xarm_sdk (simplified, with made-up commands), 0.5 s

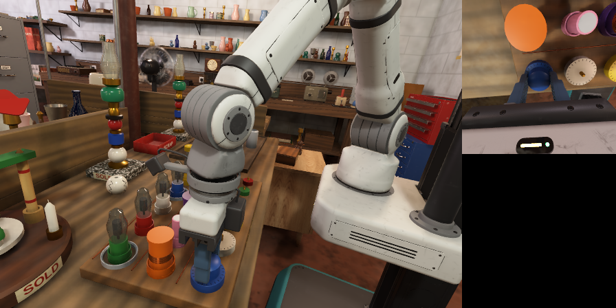R 296 494 59, 0 0 -100, 18 -98 0, 36. Camera 167 747 340, 37 -86 -35, -90 -42 9
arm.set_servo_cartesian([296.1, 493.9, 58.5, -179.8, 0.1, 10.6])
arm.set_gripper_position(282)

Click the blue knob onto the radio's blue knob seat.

arm.set_servo_cartesian([296.2, 494.1, 44.0, -179.9, 0.2, 10.6])
arm.set_gripper_position(2)
